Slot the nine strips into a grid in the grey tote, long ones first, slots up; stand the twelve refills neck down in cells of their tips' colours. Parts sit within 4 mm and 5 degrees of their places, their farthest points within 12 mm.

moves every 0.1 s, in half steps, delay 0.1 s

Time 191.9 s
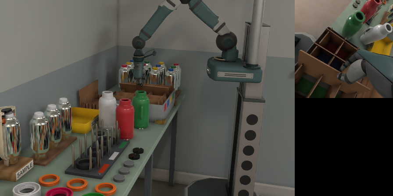C516 R499629784527580554464560429004t515533624i516561625m507543573e553505778

R505490526498546518500
R507498529497550520500
R508502531497550520500
R508502531495550521500
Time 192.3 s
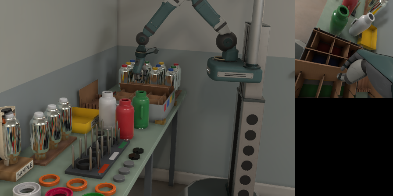C516 R500627789534584542434553446004t515533624i516561625m507544574e558501782

R508502531496550523500
R509502531494548524500
R509504531493548522500
R509504531491548522500
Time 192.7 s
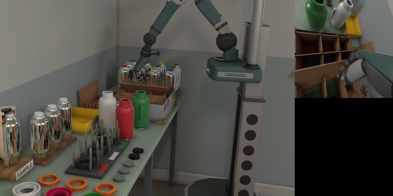C516 R502628795531592525411537474004t515533624i516561625m507544574e563498786

R509510529489548523500
R509516524488546524500
R508520521488546524500
R508522521486546525500
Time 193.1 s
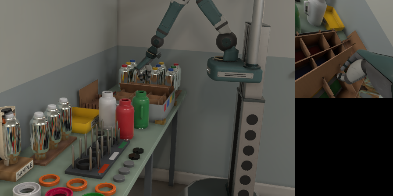C516 R503631800520598507402520507004t515533624i516561625m507544574e564497789

R509522518484546525500
R509524518484544525500
R508528516484540525500
R507534514485534523500
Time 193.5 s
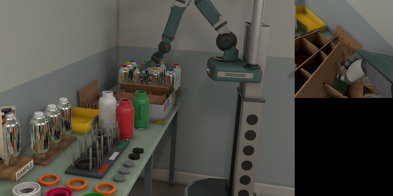C516 R504636803501600491408504538004t515533624i516561625m507544574e560501793

R506542511489524515500
R504550505494510507500
R501546497499502503500
R498534488
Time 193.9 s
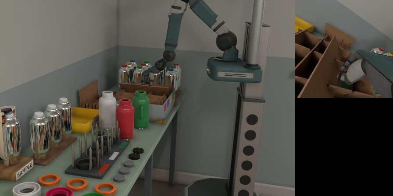C516 R505646804490598484414499551004t515533624i516561625m507544574e552509796

R496524482498498501500
R496516482498498501500
R496514482496500501500
R495514481t505497502
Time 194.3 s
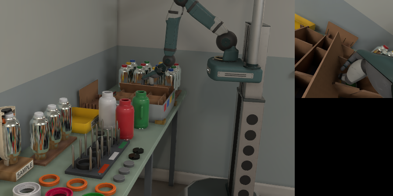C516 R504650801489598483414499550001t510536623i516561625m507544574e549512795

R496514482498498501500t507496502
R497512486t510495502
R497506493t508500501i500497500
R499500498t507506499i501493498m500500497
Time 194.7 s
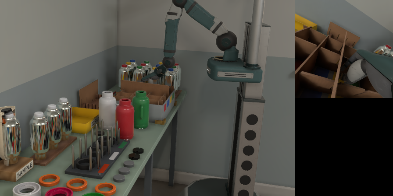C516 R503651799489598482413499550001t509536623i516561625m507544574e547514794

R501486502t507509498i502489497
R501466508502500499500t506506499i501493498m500500497
R502442512506494498500t503500500i500499500m500500497
R502422510512488498500t501492502i499507502m499500502
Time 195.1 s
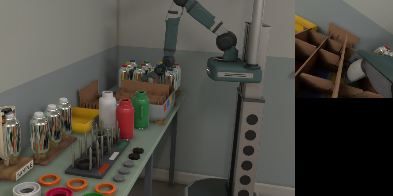C516 R504647800489598483413499549000t514541622i517553623m507544571e553507794

R501422502518478497500i499507502m499500502
R500438494526466495500m500500502
R496454489530458495500m500500502
R494466483530456495500
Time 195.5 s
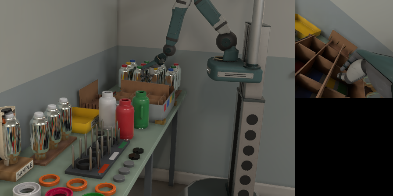C516 R504631800494600497405495530003t515534624i516560625m506544573e565497789

R493476477528458496500
R494488472526460496500
R495494474523466498500
R497498480515476499500
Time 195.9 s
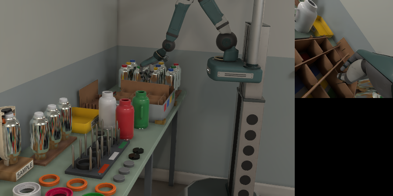C516 R503627796494598517400495498003t515534624i516560625m506544574e567495786

R498500488508486499500
R498500494
R499500496
hold
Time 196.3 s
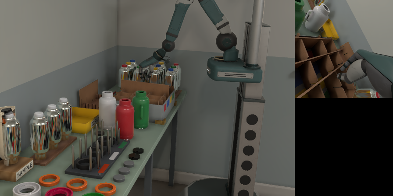C516 R502627795493597522401496488003t515534624i516560625m506544574e567494785

hold
hold
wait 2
R499490496
R499484492498500501500
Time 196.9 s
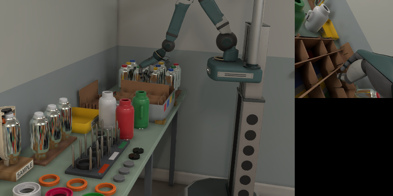C516 R502626794493597521401495488003t515534624i516560625m506544574e568494785

R497500486496500500500
R496522484
R497528493
R500520500
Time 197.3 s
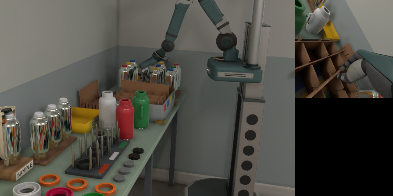C516 R501629791493598519401496489003t515534624i516560625m506544574e565496784

R503510507
R505508513502500499500
R506510515502500499500t500499500
R506508515502500499500i499500500
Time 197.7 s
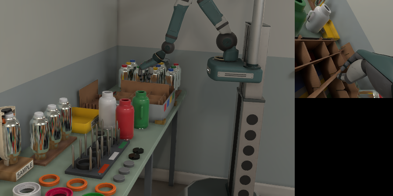C516 R502629793493598521401495489003t515534624i516560625m506544574e565496785

R504508511502500499500
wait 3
R504510505
R504512505
R504518505i499501500
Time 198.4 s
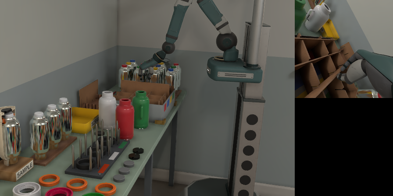C516 R502629794492597522401494488004t515533624i516560625m506544574e564496785

R504522505i499501501
R504526505
R504528505
R499500503500500500500
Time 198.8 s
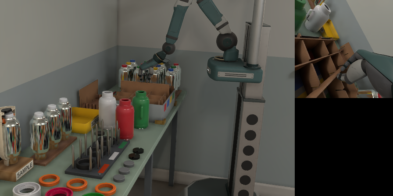C516 R502630793491597522401493488004t515533624i516560625m506544574e563497785

hold
hold
Ri500500499
Ri500499499
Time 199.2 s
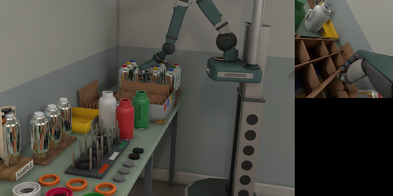C516 R501630794490597522401493488005t515533624i515561626m506544574e564497785

hold
R501496502
R500484500499500498500
R499478498
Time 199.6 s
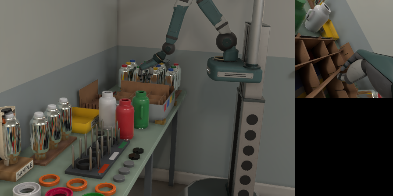C516 R502629794491597522401493488004t515533624i516560625m506544574e565496785

R502494495499500496500
R504512492496502495500
R501518497
R502516506502500499500
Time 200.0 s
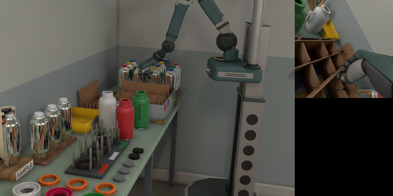C516 R502629793494598520401496489004t515533624i516560625m506544574e565496785

R504510511
R505506513503500501500
R504506516504500499500
R506508515
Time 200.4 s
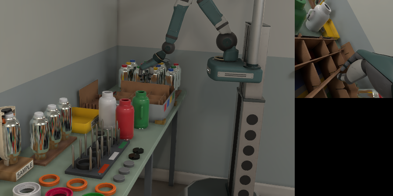C516 R502630794492597522401495489004t515533624i516560625m506544574e565496786

R504510511
hold
R501498502501500502500
hold
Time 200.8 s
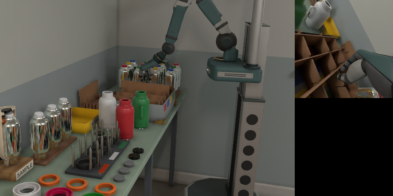C516 R503631796494597523401496489004t515533624i516560625m506544574e564497786

hold
hold
R499504498
R499510498
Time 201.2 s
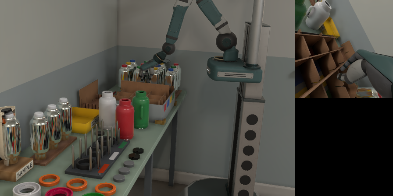C516 R503631796493597523401496489004t515533624i516560625m506544574e564497786

R500512500
R500510500
R499512498
R499512498
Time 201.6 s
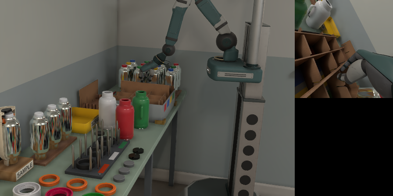C516 R503633796493597523401495489004t515533624i516560625m506544574e561499787

R500512500
R502514499
R502516499i500501500
R500514500
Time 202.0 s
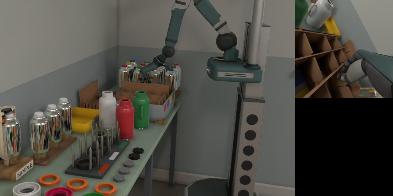C516 R503636796493597522401495489004t515533624i516560625m506544574e559501787

R500512500i500502501
R500512500
R500512500
R498512501
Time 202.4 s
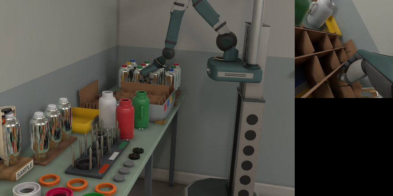C516 R503638796493597522401495489005t515533624i515561626m506544574e557502787

R500512500
R500512500
R500514500
R500514500
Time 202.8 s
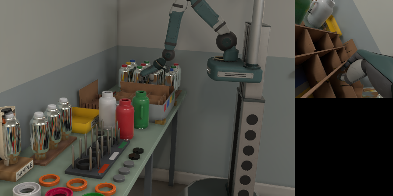C516 R503640796492597522401495489004t515533624i515561626m506544574e555504788

R500514500i500500499
R501516502
R501518502
R501518502
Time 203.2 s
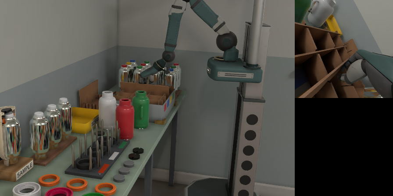C516 R503642796492597522401494489004t515533624i516559625m506544574e554506788

R501516502
R501516502i499503501
R499500498501500497500
hold
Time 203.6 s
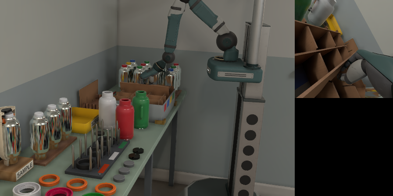C516 R503643796492597522401494490004t515533624i516559625m506544574e553506788

R500500500i499503501
hold
hold
hold
R501496504497504499500
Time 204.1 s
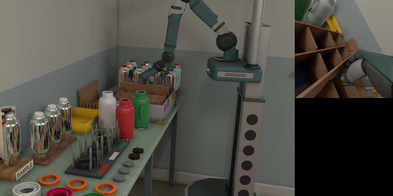C516 R503643796493597522401495489004t515533624i515560625m506544574e553506788

R501490508493512498500i500502501
R503484514485522501500
R503482520480530503500i500499500
R504486522474538504500i500498499
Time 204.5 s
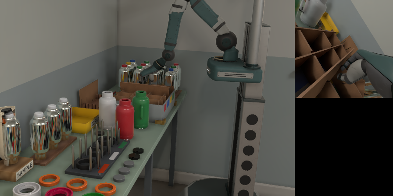C516 R503640798495599513400494505005t515533624i515562626m506544574e556503789

R504492522471542502500
R504496522471544502500
R504498522472542504500
R505510519475536503500
